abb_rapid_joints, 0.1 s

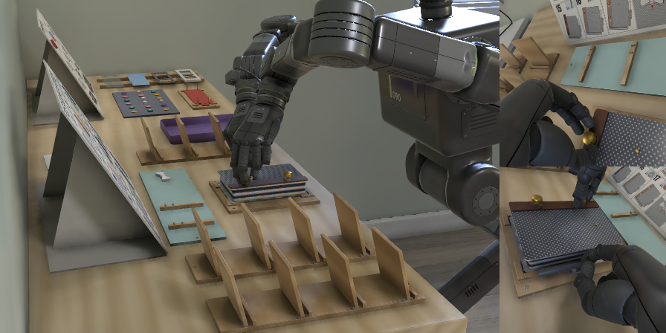R joints 89 67 -91 128 -93 43 -161, 380 -130 16, -21 24 -95, 69 72 3, 0, tips 33 78 94, 29 110 121, 5 40 64, -10 37 59, -22 38 55. L joints 118 9 -111 109 80 -97 142, 452 34 51, 0 0 -100, -71 -70 0, 19, tips 15 -30 124, 24 -64 126, 6 -63 126, -10 -40 66, -22 -39 59. Torso joints 190. Base. Camera 825 1295 531, -27 -90 -33, -96 29 0
T_ROB_R: MoveAbsJ [88.9,66.7,-91.3,128.1,-93.2,42.6,-161.3], vmax, fine, tool0;
T_ROB_R: g_MoveTo 0.0;
T_ROB_R: Set_thumb [32.5,78.3,94.2];
T_ROB_R: Set_index [28.8,110.0,121.3];
T_ROB_R: Set_middle [5.4,40.4,64.2];
T_ROB_R: Set_ring [-10.1,37.5,58.7];
T_ROB_R: Set_little [-22.2,37.6,54.6];
T_ROB_L: MoveAbsJ [118.0,8.9,-110.6,108.8,79.6,-96.9,141.7], vmax, fine, tool0;
T_ROB_L: g_MoveTo 18.6;
T_ROB_L: Set_thumb [14.7,-29.9,124.3];
T_ROB_L: Set_index [23.7,-63.6,125.6];
T_ROB_L: Set_middle [6.3,-63.4,125.8];
T_ROB_L: Set_ring [-10.1,-40.4,66.0];
T_ROB_L: Set_little [-21.8,-39.3,59.1];
Set_torso [190.0];
Set_base [0.0,0.0,0.0];

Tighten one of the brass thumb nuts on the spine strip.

T_ROB_R: MoveAbsJ [89.0,66.4,-91.5,128.0,-93.5,43.5,-160.7], vmax, fine, tool0;
T_ROB_R: Set_thumb [32.5,78.2,94.2];
T_ROB_R: Set_index [25.9,104.6,123.1];
T_ROB_R: Set_middle [5.4,40.4,63.8];
T_ROB_R: Set_ring [-9.9,37.3,59.3];
T_ROB_R: Set_little [-21.8,37.7,55.0];
T_ROB_L: MoveAbsJ [118.0,9.0,-110.5,108.8,79.6,-96.9,141.6], vmax, fine, tool0;
T_ROB_L: g_MoveTo 8.5;
T_ROB_L: Set_thumb [14.7,-34.9,124.3];
T_ROB_L: Set_index [23.7,-57.6,125.6];
T_ROB_L: Set_middle [6.3,-57.5,125.8];
T_ROB_L: Set_ring [-10.1,-40.4,65.7];
T_ROB_L: Set_little [-21.4,-39.7,58.8];
Set_base [-0.1,-0.1,0.0];
